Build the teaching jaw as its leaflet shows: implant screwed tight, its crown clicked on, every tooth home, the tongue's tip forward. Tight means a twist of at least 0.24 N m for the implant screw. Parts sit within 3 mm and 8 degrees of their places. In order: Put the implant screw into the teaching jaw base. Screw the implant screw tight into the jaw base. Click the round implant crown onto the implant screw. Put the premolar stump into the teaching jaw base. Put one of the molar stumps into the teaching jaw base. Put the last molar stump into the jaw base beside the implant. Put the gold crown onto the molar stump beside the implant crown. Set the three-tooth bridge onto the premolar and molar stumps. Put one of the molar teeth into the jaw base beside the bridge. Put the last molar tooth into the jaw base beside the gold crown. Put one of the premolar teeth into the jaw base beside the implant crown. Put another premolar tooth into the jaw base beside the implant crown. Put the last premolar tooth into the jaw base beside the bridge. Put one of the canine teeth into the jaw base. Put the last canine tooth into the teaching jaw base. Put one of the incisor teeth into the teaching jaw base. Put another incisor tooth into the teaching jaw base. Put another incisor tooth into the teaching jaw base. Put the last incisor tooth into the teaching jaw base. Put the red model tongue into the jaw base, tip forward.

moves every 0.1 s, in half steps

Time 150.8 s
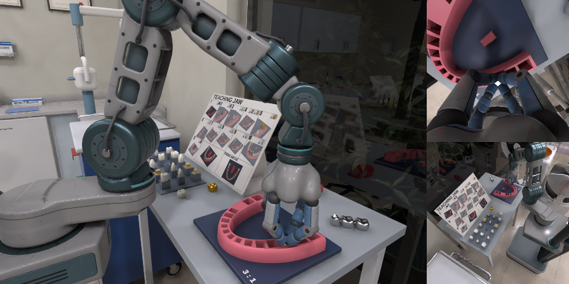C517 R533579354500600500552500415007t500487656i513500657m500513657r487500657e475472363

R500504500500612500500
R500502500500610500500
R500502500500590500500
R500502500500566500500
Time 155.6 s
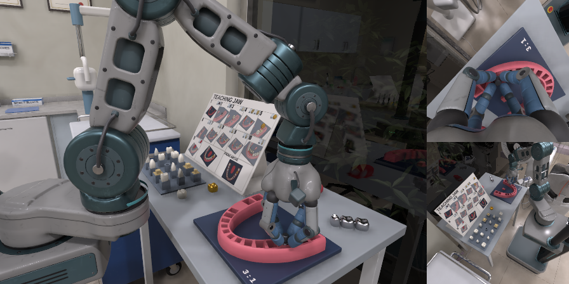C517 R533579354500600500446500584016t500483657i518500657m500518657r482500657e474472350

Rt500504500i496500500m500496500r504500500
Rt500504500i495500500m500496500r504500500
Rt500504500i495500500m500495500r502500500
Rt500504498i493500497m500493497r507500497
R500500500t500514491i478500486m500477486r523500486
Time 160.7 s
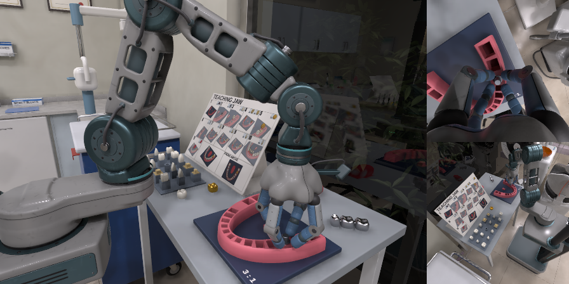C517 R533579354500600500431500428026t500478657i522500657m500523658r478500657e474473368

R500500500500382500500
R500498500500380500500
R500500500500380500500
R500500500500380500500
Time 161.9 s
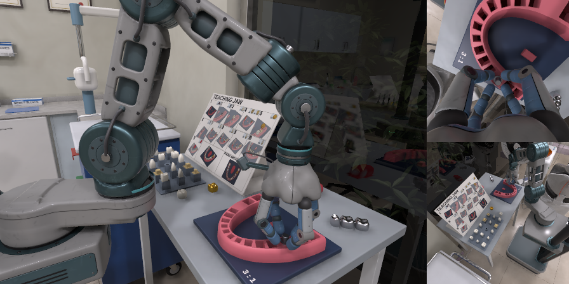C517 R533579354500600500592500538026t500478657i522500657m500523658r478500657e474472358

R500498500500382500500
R499500498500380500500
R500500500500380500500
R500500500500380500500
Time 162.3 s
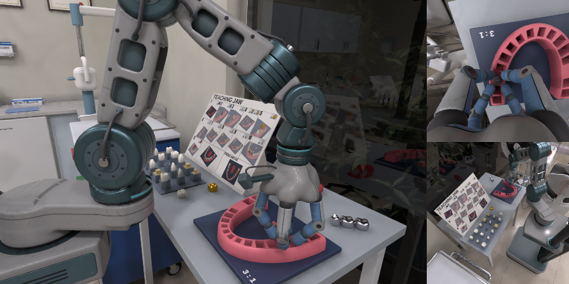C517 R533579354500600500530500595026t500478657i522500657m500523658r478500657e474471354

R500500500500380500500
R500500500500394500500
R500500500500418500500
R500500500499446498500
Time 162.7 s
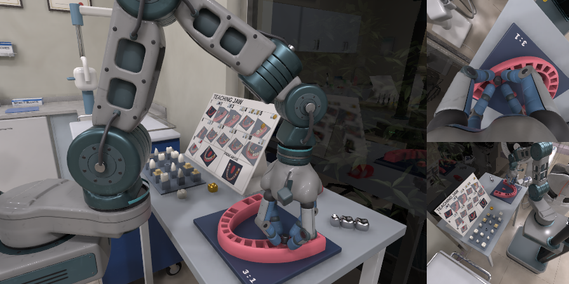C517 R533579354500600500457500590026t500478657i522500657m500523658r478500657e474472351

hold
R500498500500494500500
hold
R500500500
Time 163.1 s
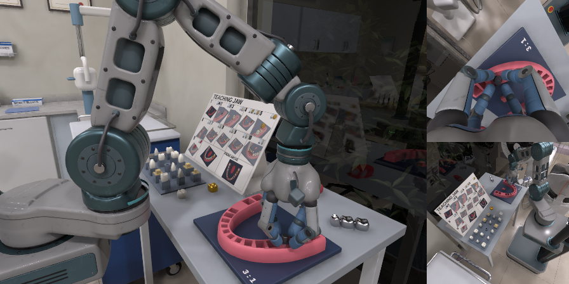C517 R533579354500600500447500585026t500478657i522500657m500523658r478500657e474472351

Rt500504500i496500500m500495500r504500500
hold
Rt500504500m500495500
Rt500505500i496500500m500495500r504500500
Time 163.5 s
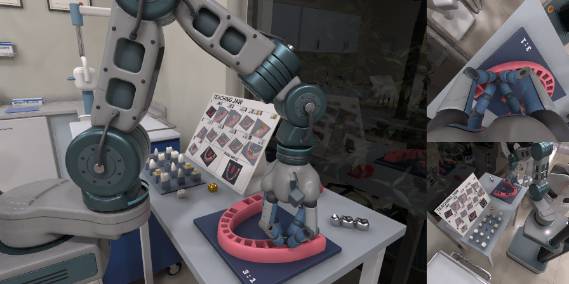C517 R533579354500600500447500585017t500482657i519500657m500518658r482500657e474472351

Ri496500500m500495500r504500500
Rt500505500i496500500m500495500
Rt500499500i496500501m500497500r504500501
Ri496500500m500500499r499500500
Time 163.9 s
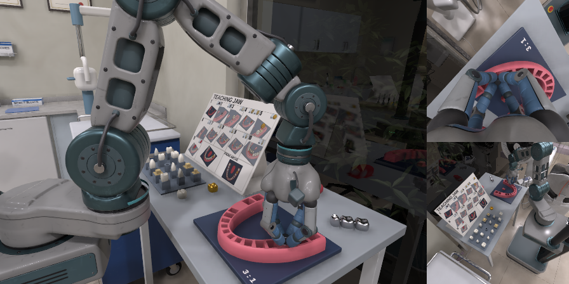C517 R533579354500600500447500585012t500484658i515500658m500515659r484500658e474472351

Rt500506497i493500496m500491495r507500496
Rt500518491i478500486m500474485r523500486
Rt500522487i471500479m500468478r531500479
Rt500520488m500469479r529500481
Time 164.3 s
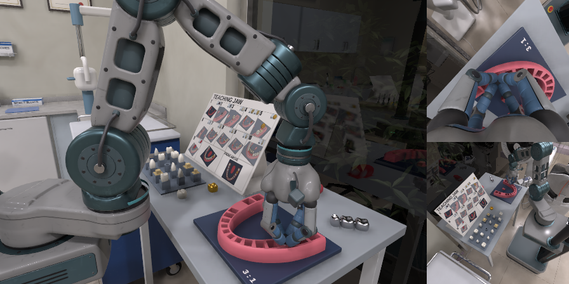C517 R533579354500600500447500585007t500487657i513500656m500513657r486500657e474472351

R500498500500504500500i473500481
R500498500500528500500
R500498500500554500500
R500498500500582500500t500521487i471500479m500468477r530500479
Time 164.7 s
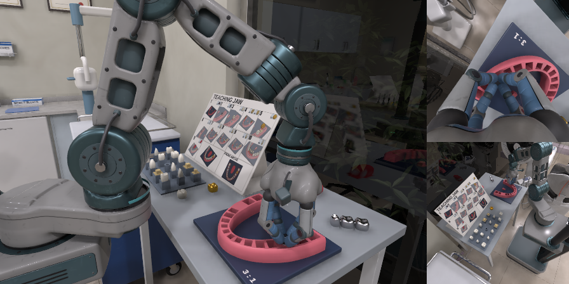C517 R533579354500600500471500596007t500487657i513500656m500513657r486500657e474472351

R500498500500600500500t500523485i468500476m500464473r533500476
R500498500500608500500t500526483i465500472m500461469r536500472
R499498498500610500500t500527482i463500470m500459467r538500470
R499498498500610500500
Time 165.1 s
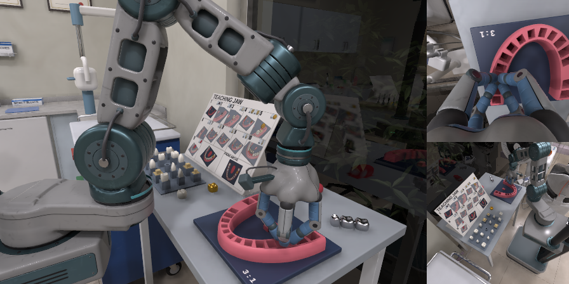C517 R533579354500600500547500588007t500487656i513500656m500513657r486500656e474471355

R501498497500610500500
R499498498500612500500
R499498498500612500500
R499498498500610500500
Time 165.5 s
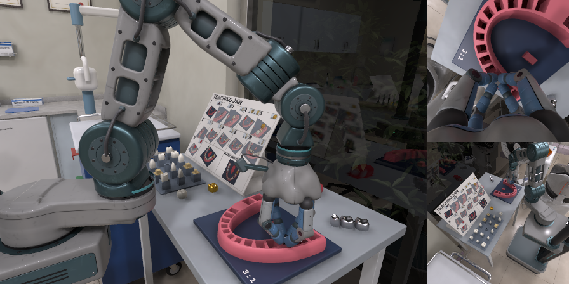C517 R533579354501600500596499527007t500487656i513500656m500513657r487500656e474472358

R499498498501610502500
R499498498501610502500
R499498498500610500500
R499498498500610500500
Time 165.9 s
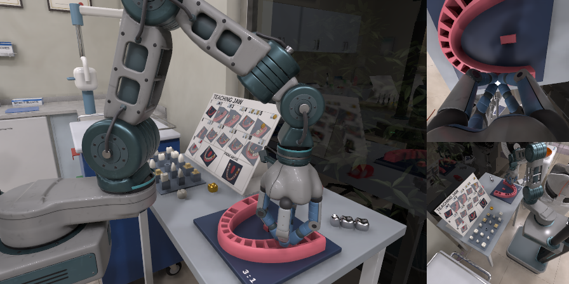C517 R533580354500600500586500449007t500487656i513500656m500513657r487500656e474472362

R499498498500610500500
R499498498500610500500
R497498499500612500500
R497498499500612500500
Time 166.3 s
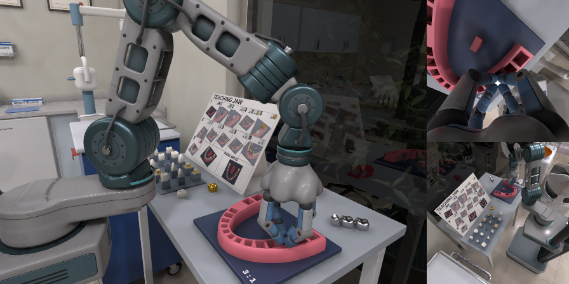C517 R533580354500600500523500403007t500487656i513500656m500513657r487500656e475472365

R497498499500610500500
R497498499500610500500
R497498499500610500500i464501471
R497498499500610500500
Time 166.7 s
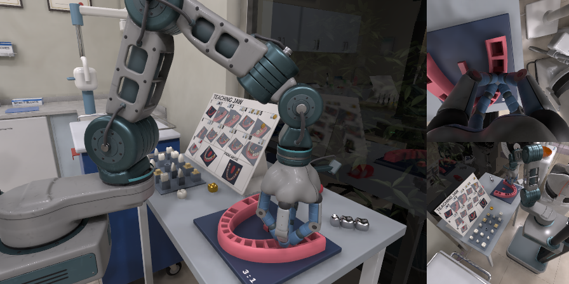C517 R533580354500600500446500416007t500487656i513500656m500513657r487500656e475473367

R497498499500606500500
R497498499500588500500
R497498499500564500500
R498498501500534500500
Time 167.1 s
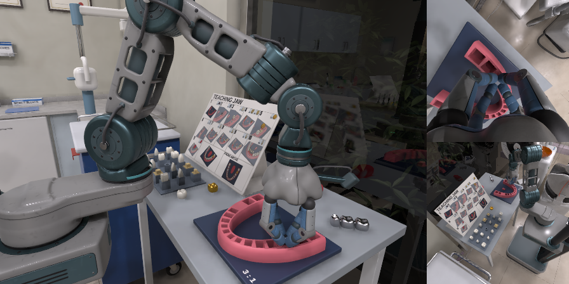C517 R533580354500600500409500459007t500487656i513500656m500513657r486500656e475474369

R498498501500512500500
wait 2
Rt500521487i471501480m501467476r530501479
Rt500507496i490500494m500488493r511500494
Rt500499500i501500500m500501500r499500500
Rt500497500i503500500m500503500r497500500
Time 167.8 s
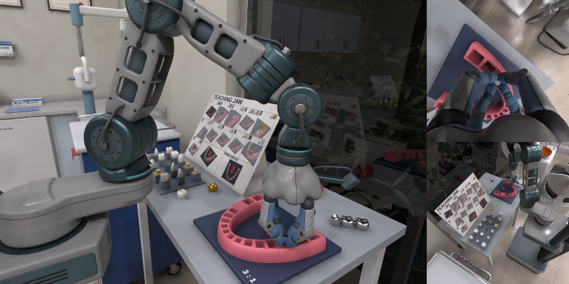C517 R533580354500600500408500461011t500485657i515500657m500515658r485500657e475474369

Rt500495500i504500500m500505500r495500500
Rt500493500i507500500m500508500r493500500
Rt500494500i507500500m500507500
Ri505500501m500504500
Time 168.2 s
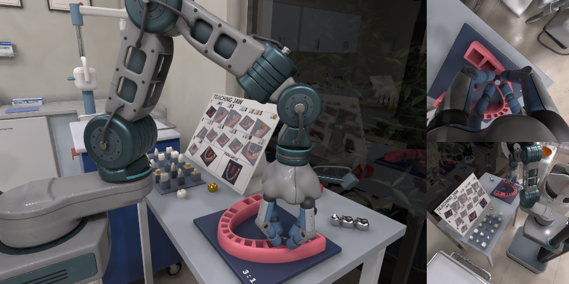C517 R532579354500600500408500460025t500478657i521500657m500522657r478500657e474474369

R502500499500496500500
R502500499500474500500
R500500500500446500500
R499500498500416500500t500500501
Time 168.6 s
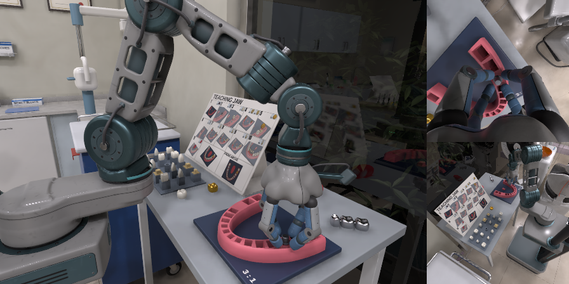C517 R533580354500600500422500437026t500477657i523500658m500522657r477500657e475474369

R499500498500398500500
R500500500500390500500
R500500500500388500500
R500500500500388500500
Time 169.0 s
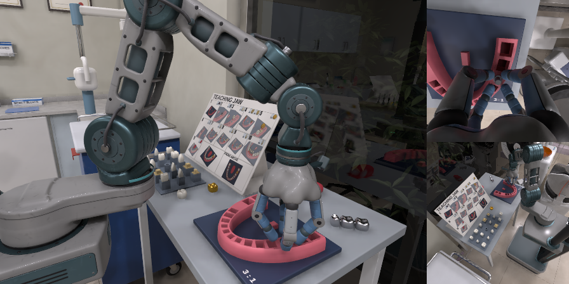C517 R532579354500600500491500400026t500477658i523500658m500522657r477500657e474473367

R500500500500388500500
R500500500500388500500
R502500499500388500500
R502500499500388500500
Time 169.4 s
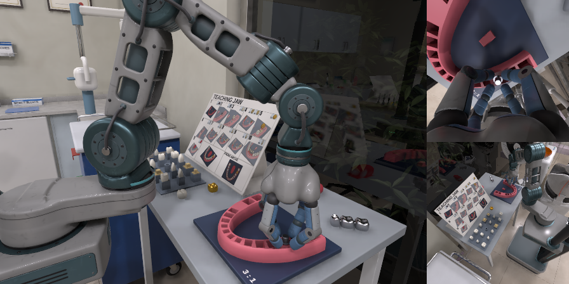C517 R533580354500600500566500425026t500477658i523500658m500522657r477500657e475472364

R500500500500388500500
R498500501500388500500
R500500500500388500500e500498477
R500500500500388500500
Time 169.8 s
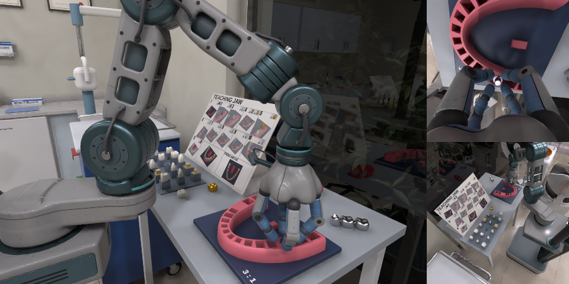C517 R533580354501600500600499497026t500477658i523500658m500522657r477500657e474472360

R499500498498388501500
R500498500498388501500
R500500500500388500500
R500500500500388500500
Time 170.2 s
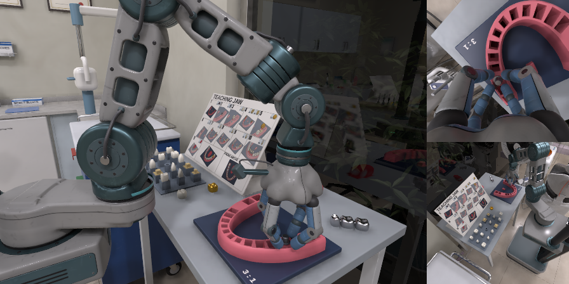C517 R533580354500600500570500571026t500477658i523500658m500522657r477500657e474472356

R500500500500388500500
R500500500500388500500
R500500500500390500500
R500500500500390500500
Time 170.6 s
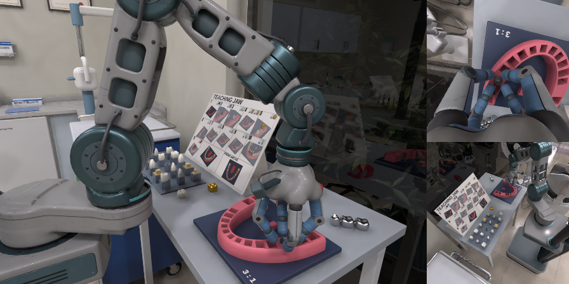C517 R533580354500600500497500600026t500477658i523500658m500522657r477500657e474472353

R500500500500392500500
R500500500500410500500
R500498500500434500500
R500498500500464500500
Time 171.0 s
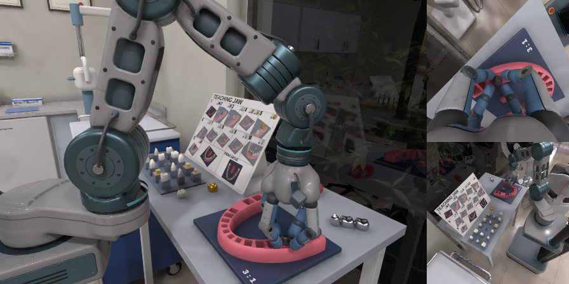C517 R533579354500600500442500581026t500477658i523500658m500522657r477500657e474472350

R500500500
hold
hold
hold
Rt500506500i494500500m500495500r504500501
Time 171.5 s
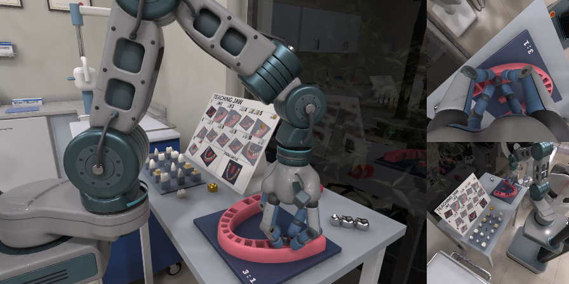C517 R533580354500600500440500580026t500477658i523500658m500522657r477500657e474472350

hold
Rt500506500i494500500m500495500r504500500
Rt500506500i494500500m500495500r506500500
Rt500506500i494500500m500495500r506500500
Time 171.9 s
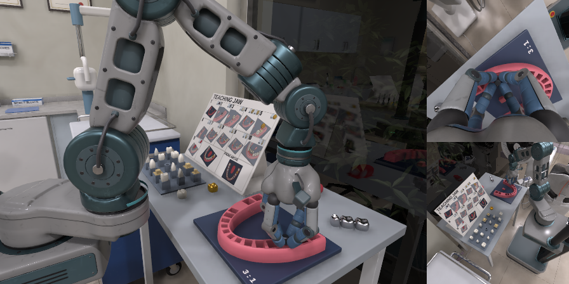C517 R533580354500600500440500580012t500485658i516500658m500516658r483500658e474472350

Ri494500500m500495500r505500500
Rt500503499i497500499m500498499r502500499
Rt500513492i482500489m500482489r518500489
Rt500523484i468500476m500468477r532500477
Rt500529479i460500466m500460467r540500467
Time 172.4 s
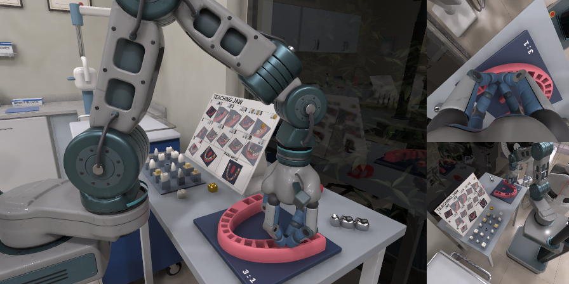C517 R533580354500600500440500580008t500487657i513500657m500514657r485500657e474472350

R498498501500514500500i461500467r539500468
R498498501500540500500t500527481i462500468m500461468
R498498501500568500500
R500498500500590500500
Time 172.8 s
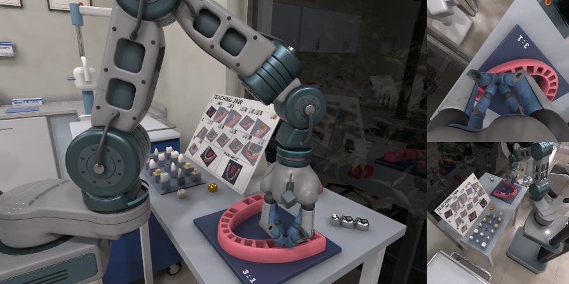C517 R532580354500600500464500593007t500488657i512500657m500514657r486500657e474472351

R500498500500604500500
R500498500500608500500
R500498500500608500500
R500498500500608500500
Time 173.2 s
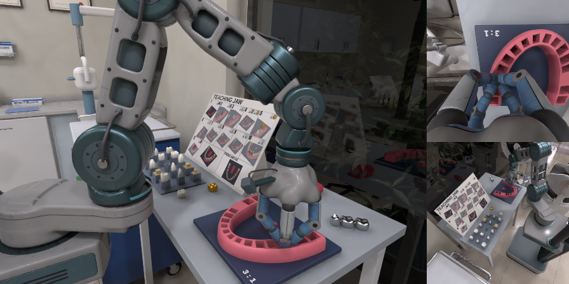C517 R532580354500600500538500592007t500488657i512500657m500514657r486500657e474472354

R500498500500610500500
R500498500500610500500
R502498499500608500500
R502498499501608502500
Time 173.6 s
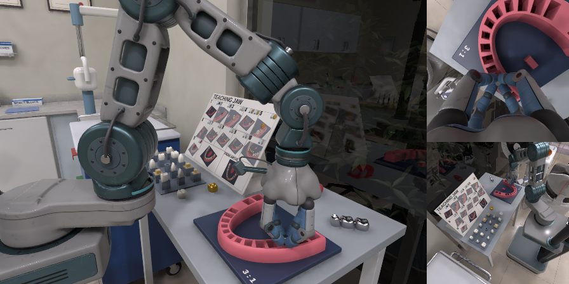C517 R532580354501600500593499538007t500488657i512500657m500514657r486500657e474472358

R501498497501608502500
R499498498500608500500
R499498498500598500500
R499498498500576500500
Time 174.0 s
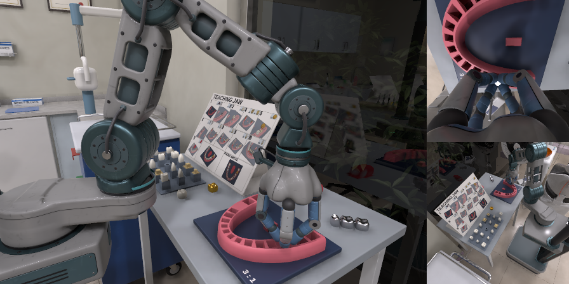C517 R533580355500600500593500463007t500488657i512500657m500514657r486500657e475472361

R498498497500548500500
R498498497500522500500
hold
hold
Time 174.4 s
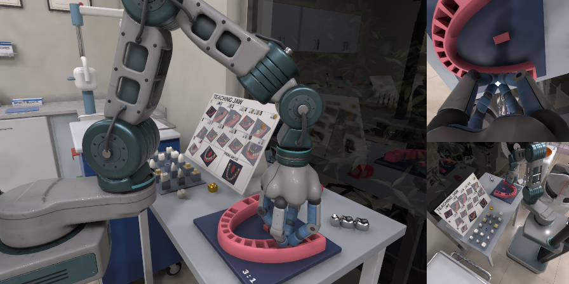C517 R533580355501600500583500444007t500488657i512500657m500514657r486500657e474472362

R498498497500524500500
R498498497500548500500
R498498497501560502500
R498498497501564502500
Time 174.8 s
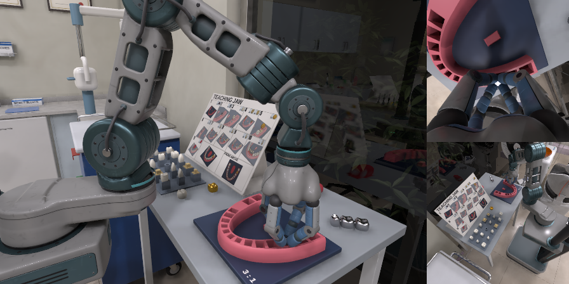C517 R533580355500600500564500423007t500488657i512500657m500514657r486500657e475472363

R498498497500564500500
R496498498500560500500
R496498498500554500500
R496498498501550502500
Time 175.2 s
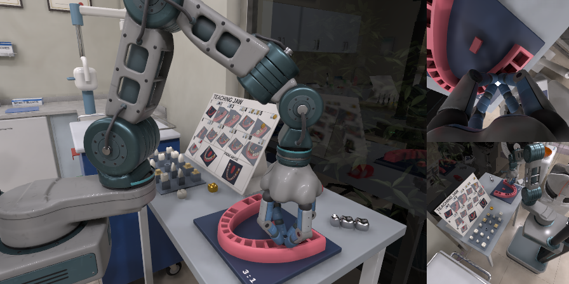C517 R533580354501600500526500404007t500488657i512500657m500514657r486500657e475473365

R496498498500544500500
R496498498500540500500t500526482r539501468
R496498498500538500500
R496500498501538502500
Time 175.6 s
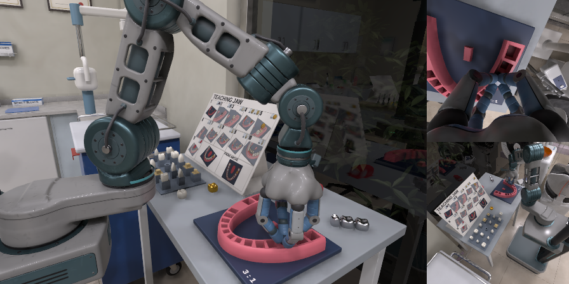C517 R533580354501600500496500400007t500488657i512500657m500514657r486500657e475473366

R496500498501540502500
R496500498500540500500
R495500499500538500500
R497500499500538500500
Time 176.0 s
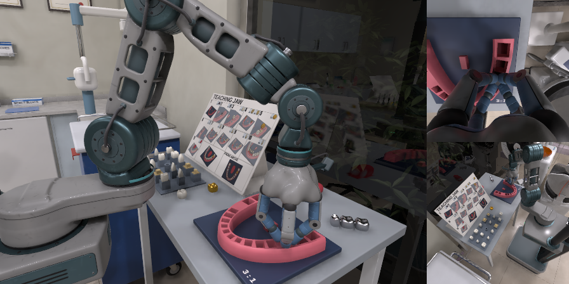C517 R533580354501600500469500405007t500488657i512500657m500514657r486500657e475473367

R497500499501540502500
R497500499501538502500
R497500499500530500500
R500500500500498500500
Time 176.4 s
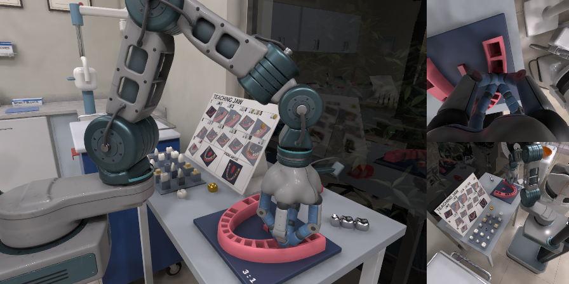C517 R533580354501600500447500415007t500488657i512500657m500514657r486500657e475473367

Ri462501469m499461468r539501469
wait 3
Rt500519488i469501477m499468476r532501477
Rt500490498i507500500m500507500r493500500
hold
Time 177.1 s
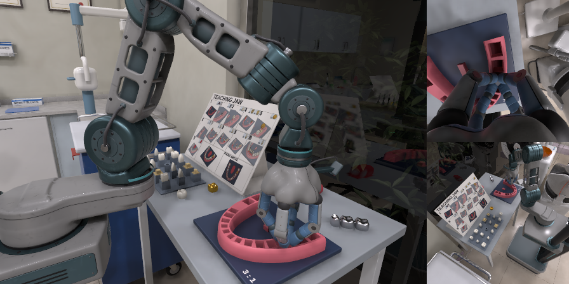C517 R533580354500600500451500413009t500486656i513500657m500514657r485500657e475473367

Rt500490498i507500500m500507500r493500500
Rt500487499i507500499m500507499r493500499
Rt500486502i507500499m500507499r493500499
Rt500490503i507500499m500508500r492500500
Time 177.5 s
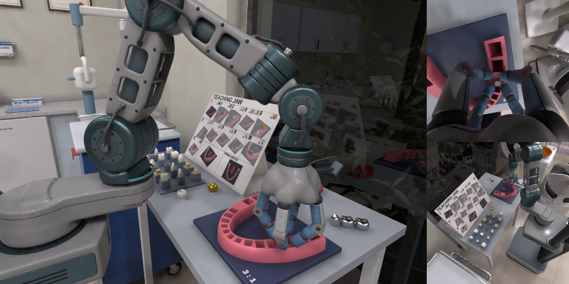C517 R533580354500600500451500413033t500470655i521500656m500523656r477500656e475473367

Ri510500501m500511501r489500501
Ri511500502m500510502r491500502
hold
Rm500503501r495500501
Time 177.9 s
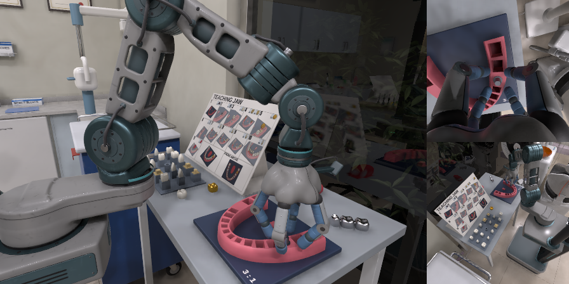C517 R533580354500600500451500413049t500466657i532500657m500534657r468500657e475473367

Rr494500501
Rr492500501
R500494500t500501500i497500499m500496499r504500499
R500482500t500505498i492500497m500492497r511500497
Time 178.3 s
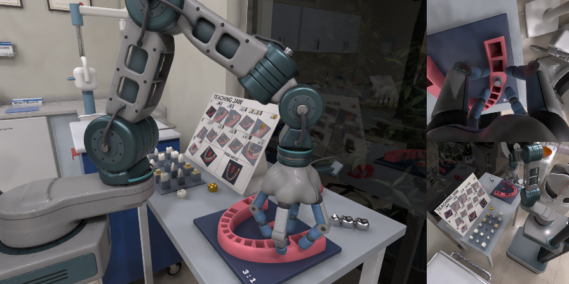C517 R533580354500600500451500413049t500466657i534500657m500534657r463500658e475473367

R491472508t500508497i487500495m500487495r517500495
R474466522500498500500t500499501i502500501m500502501r499500501
R453470543500494500500
R433482564501492502500
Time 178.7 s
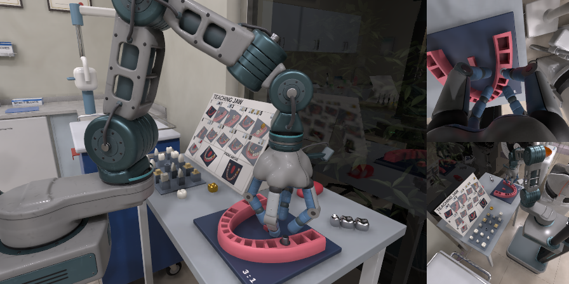C517 R528573359501600500453501412043t500468657i530500656m500530656r470500656e467471371

R417494580501492502500
R408502588501490502500
R402504591501488502500
R401504592501488502500
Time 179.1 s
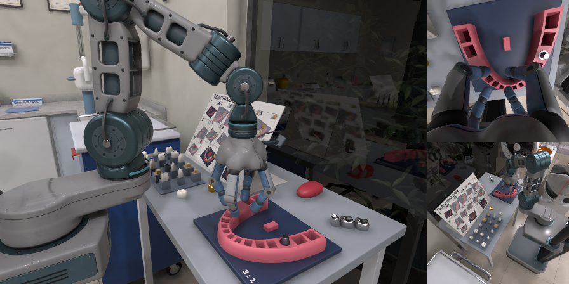C517 R509573377500600501460501409048t500466658i533500657m500533658r467500658e449468380

R402504594502490503500e408500544
R400504595502490503500e411502554
R400504595501488502500e412500556
R401504592501488502500e414500547
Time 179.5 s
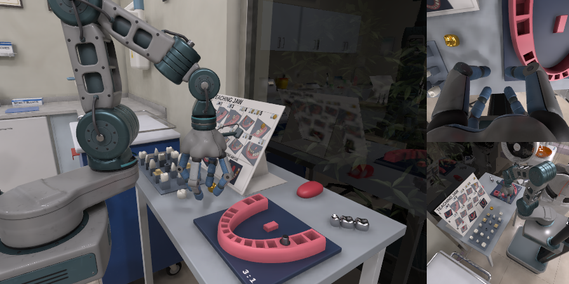C517 R488574397500600502467502406048t500466658i533500657m500533658r467500658e429469390

R408504585501490502500e423500535
R419504575501490502500e436500525
R437504559501492502500e452498516
R457502541501494502500e469500511
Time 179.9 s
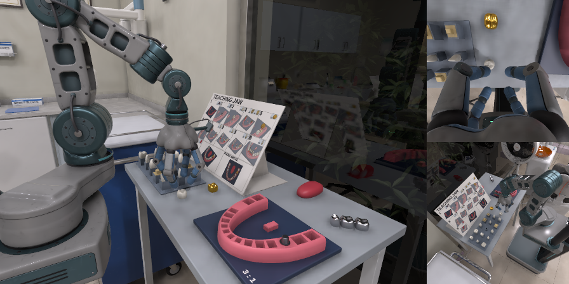C517 R471575412499600502473502404048t500466658i533500657m500533658r467500658e415469396

R476500523e482500506
R490500510
hold
hold
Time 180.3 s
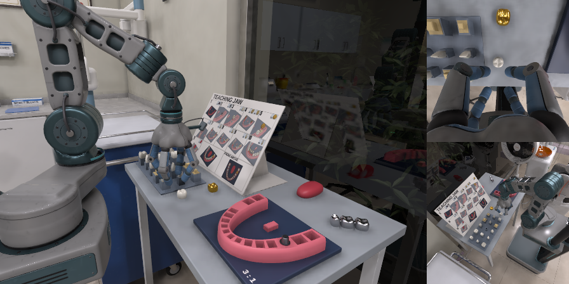C517 R468575416498600503475502403048t500466658i533500657m500533658r467500658e412469397

hold
R511512507
R521526513
R525540516
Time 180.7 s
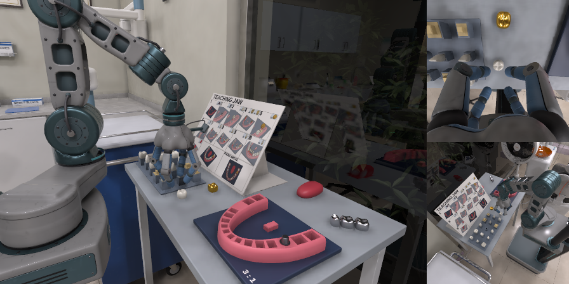C517 R470578417498600502475502403048t500466658i533500657m500533658r467500658e417469398

R521546513502500499500e548510523
R513546506
R503544501
R502534499
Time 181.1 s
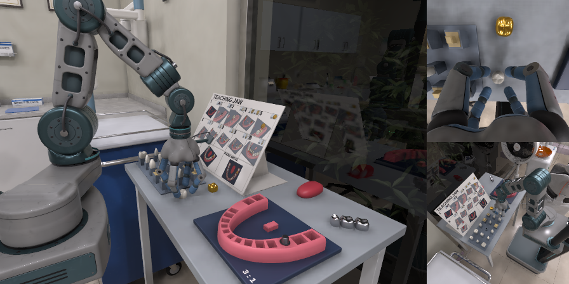C517 R473587419498600503475502403048t500466658i533500657m500533658r467500658e426470402

R500524500
R498512501
hold
hold
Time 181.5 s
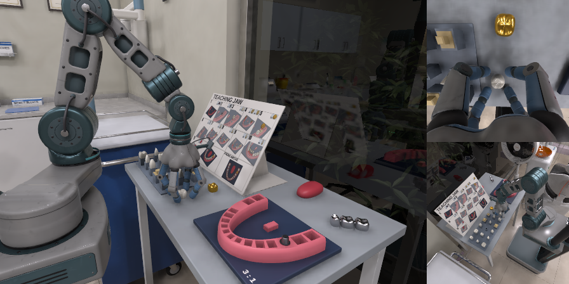C517 R473590419498600503475502403048t500466658i533500657m500533657r467500658e428471402

Rt500506500i495500500m500495500r505500500
hold
Rt500506500i495500500m500495500r505500500
Rt500506500i495500500m500495500r505500500
